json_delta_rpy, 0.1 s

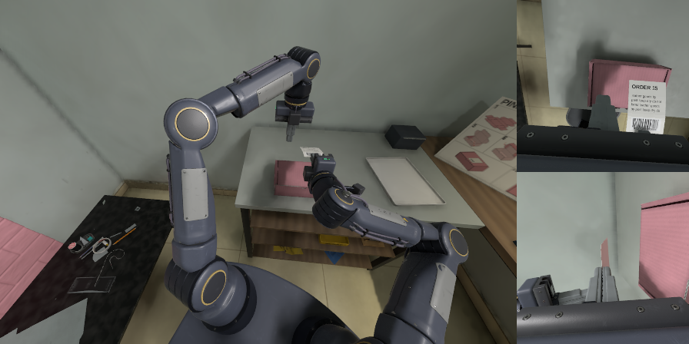R 491 48 196, 91 34 -24, -22 -9 -97, 0. L 530 149 218, 0 0 -100, 35 -94 0, 0. Base. Camera 44 34 584, 60 29 -75, 43 -90 0

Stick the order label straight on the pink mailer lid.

{"right": {"position": {"x": 0.2, "y": -0.3, "z": -9.0}, "grip": 0.04}, "left": {"position": {"x": 0.0, "y": -0.1, "z": -9.3}}}
